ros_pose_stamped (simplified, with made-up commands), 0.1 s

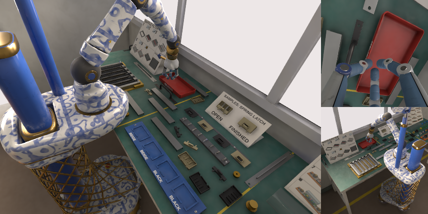R 562 109 82, 13 14 -98, 98 -15 10, 10, tips 0 -13 146, 11 7 146, -11 7 147. Base. Camera -41 -672 677, 43 62 -66, 85 -53 6
pose: {position: {x: 0.5618, y: 0.1086, z: 0.0816}, orientation: {x: -0.753, y: -0.650, z: -0.096, w: 0.013}}
gripper: {position: 0.0103}
thumb: {thumb_x: 0.0000, thumb_y: -0.0130, thumb_z: 0.1464}
index: {index_x: 0.0111, index_y: 0.0071, index_z: 0.1462}
middle: {middle_x: -0.0112, middle_y: 0.0071, middle_z: 0.1465}
base: {forward: 0.0000, left: 0.0000, turn_left: 0.000}

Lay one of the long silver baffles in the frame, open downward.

pose: {position: {x: 0.5943, y: 0.1519, z: 0.0790}, orientation: {x: -0.615, y: -0.777, z: -0.126, w: 0.048}}
gripper: {position: 0.0105}
thumb: {thumb_x: 0.0000, thumb_y: -0.0128, thumb_z: 0.1463}
index: {index_x: 0.0113, index_y: 0.0072, index_z: 0.1463}
middle: {middle_x: -0.0114, middle_y: 0.0072, middle_z: 0.1466}
base: {forward: 0.0001, left: -0.0002, turn_left: 0.000}
